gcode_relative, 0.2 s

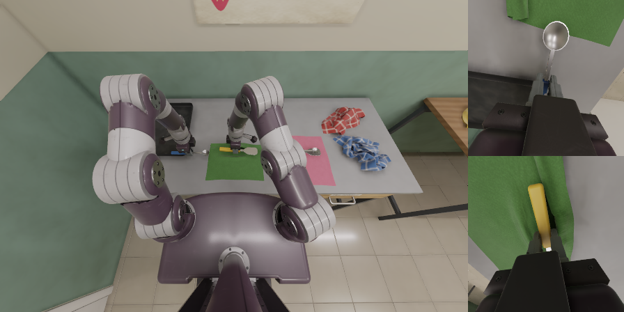R 438 -8 826, 1 0 -100, 100 -6 1, 21. L 398 226 867, 1 -1 -100, -100 1 -1, 15. Base. Head 0 62. Camera 7 1 1565, 47 0 -88, 0 -100 0

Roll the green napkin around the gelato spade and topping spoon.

T1 G91 G1 X-5.5 Y2.4 Z2.1 A0.0 B0.0 C0.7 S0.0
T2 G91 G1 X0.0 Y0.0 Z0.0 A0.0 B0.0 C0.0 S0.0
